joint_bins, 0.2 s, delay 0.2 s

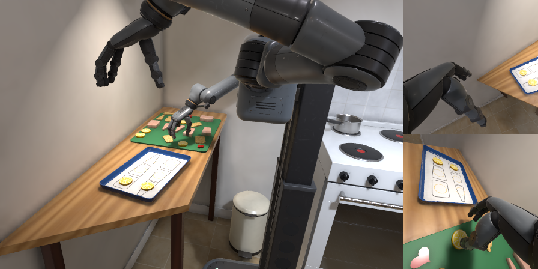R joints -21 76 -24 133 40 -33 16, 386 -257 72, -1 2 -100, 81 59 0, 56, tips 16 11 123, 27 83 125, 6 83 125, -13 40 66. L joints 98 144 -78 128 -69 70 -172, 360 365 465, -1 0 -100, -100 0 1, 96, tips 17 13 122, 29 -106 123, 6 -107 125, -18 -107 121. Torso joints 811. Base. Camera 127 940 603, 12 -91 -40, -99 -15 5

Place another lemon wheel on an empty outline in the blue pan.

128 128 128 128 128 128 128 149 128 128 128 128 128 128 128 128 128 128 128 128 128 128 128 128 128 128 128 255 128 128 128 128 128 128 128 128 128 128 128 128 128 128 128 128
